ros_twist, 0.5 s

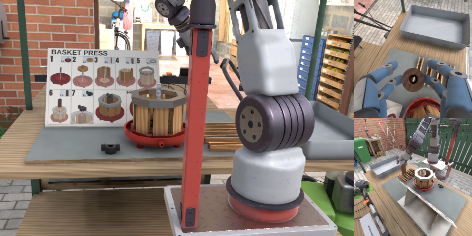R 852 17 268, 20 -59 -79, -95 -31 -1, 61, tips 18 -39 146, 18 39 146, -18 29 146, -18 -29 146. Base. Camera -410 334 472, 94 -16 -31, -16 -99 5

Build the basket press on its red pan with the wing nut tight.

twist: {linear: {x: -0.106, y: 0.169, z: 0.126}, angular: {x: 0.01, y: 0.00, z: 0.24}}
gripper: {position: 0.061}
thumb: {thumb_x: 0.000, thumb_y: 0.000, thumb_z: 0.000}
index: {index_x: 0.000, index_y: 0.000, index_z: 0.000}
middle: {middle_x: 0.000, middle_y: 0.000, middle_z: 0.000}
ring: {ring_x: 0.000, ring_y: 0.000, ring_z: 0.000}
cmd_vel: {linear: {x: 0.000, y: 0.000}, angular: {z: 0.000}}
